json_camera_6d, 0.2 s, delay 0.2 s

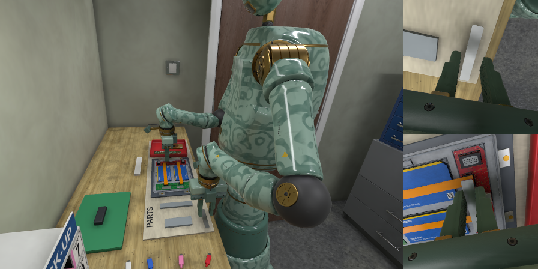R -161 105 973, -6 92 40, -20 -40 89, 13. L 12 255 695, -7 91 40, 98 -2 21, 26. Base. Camera 549, 6 -91 -40
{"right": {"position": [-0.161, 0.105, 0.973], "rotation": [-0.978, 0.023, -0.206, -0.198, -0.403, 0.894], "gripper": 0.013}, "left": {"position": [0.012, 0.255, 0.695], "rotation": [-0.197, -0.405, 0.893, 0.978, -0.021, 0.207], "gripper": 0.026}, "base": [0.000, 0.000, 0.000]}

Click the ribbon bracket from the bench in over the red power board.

{"right": {"position": [-0.161, 0.119, 0.980], "rotation": [-0.978, 0.023, -0.207, -0.199, -0.402, 0.894], "gripper": 0.008}, "left": {"position": [0.012, 0.255, 0.696], "rotation": [-0.198, -0.404, 0.893, 0.978, -0.021, 0.207], "gripper": 0.026}, "base": [0.000, 0.000, 0.000]}
